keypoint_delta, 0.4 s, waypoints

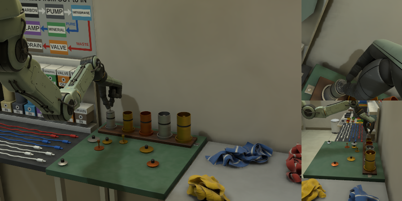R -212 762 1961, 2 100 3, 57 -4 82, 0, tips 20 41 149, 23 66 150, 8 54 75, -14 52 68. Base. Camera 895, -1 36 93, 100 4 0

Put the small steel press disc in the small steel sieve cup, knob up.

R500503500497500497502500504t503512496i502488496m500500500r500500500 B500500500
